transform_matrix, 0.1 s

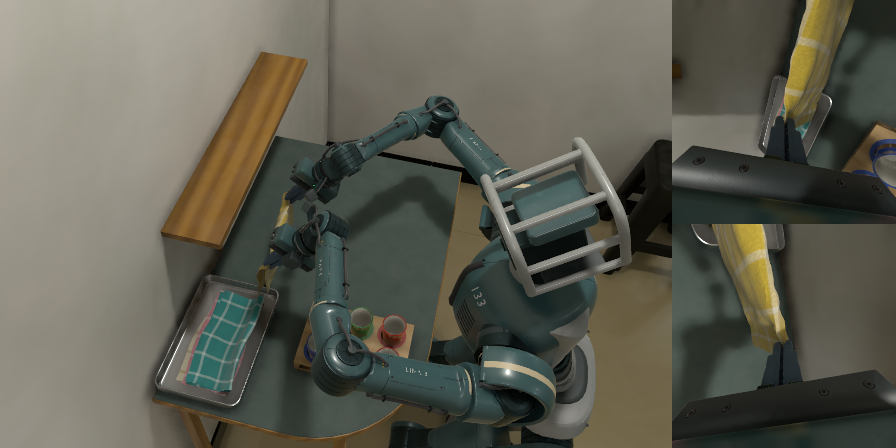R 584 -182 950, 64 3 -77, 77 5 64, 2. L 568 18 953, 65 3 -76, -76 -5 -65, 2. Base. Camera 246 735 2064, 15 -61 -78, -97 -26 2
right matrix: -0.060 0.768 0.638 0.584 0.998 0.051 0.032 -0.182 -0.008 0.639 -0.769 0.950; gripper: 0.002
left matrix: 0.057 -0.761 0.646 0.568 -0.998 -0.048 0.031 0.018 0.008 -0.647 -0.762 0.953; gripper: 0.002
base: 0.000 0.000 0.000

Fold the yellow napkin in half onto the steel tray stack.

right matrix: -0.060 0.767 0.638 0.584 0.998 0.051 0.033 -0.182 -0.007 0.639 -0.769 0.950; gripper: 0.000
left matrix: 0.057 -0.761 0.646 0.568 -0.998 -0.048 0.032 0.017 0.007 -0.647 -0.762 0.953; gripper: 0.006
base: -0.002 0.013 0.010
